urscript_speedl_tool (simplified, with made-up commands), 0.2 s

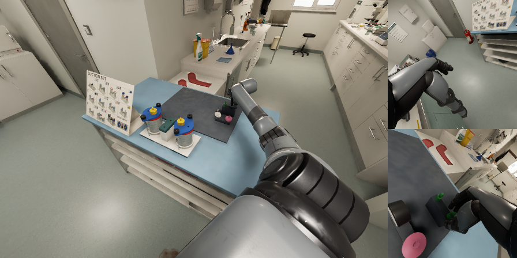R 263 539 752, 0 100 0, 5 0 100, 31, tips 17 24 123, 26 71 125, 6 71 125, -13 40 66. L -577 225 -126, 0 100 0, 62 0 -79, 96, tips 17 13 122, 29 -106 123, 6 -107 125, -18 -107 121. Base. Head -38 45. Camera 629, 0 71 71, 100 0 0

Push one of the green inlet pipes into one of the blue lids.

right: speedl(in_tool([0.000, 0.000, 0.000, 0.00, 0.00, 0.00]), a=5)
right: rq_move(199)
right: set_thumb([0.002, 0.021, 0.000])
right: set_index([-0.002, -0.022, -0.001])
right: set_middle([0.000, -0.021, 0.001])
right: set_ring([0.000, 0.000, 0.000])
left: speedl(in_tool([0.000, 0.000, 0.000, 0.00, 0.00, 0.00]), a=5)
left: rq_move(0)
left: set_thumb([0.000, 0.000, 0.000])
left: set_index([0.000, 0.000, 0.000])
left: set_middle([0.000, 0.000, 0.000])
left: set_ring([0.000, 0.000, 0.000])
set_base([0.000, 0.000, 0.00])
set_head([0.00, 0.00])
